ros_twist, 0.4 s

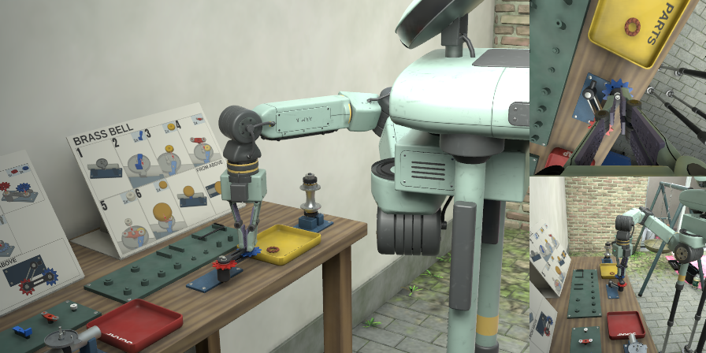R 578 -53 79, 0 0 -100, -98 -21 0, 6. Camera -90 1233 675, 41 -86 -30, -91 -42 -4

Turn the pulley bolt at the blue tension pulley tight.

twist: {linear: {x: -0.001, y: 0.001, z: 0.000}, angular: {x: 0.00, y: 0.00, z: 0.00}}
gripper: {position: 0.021}
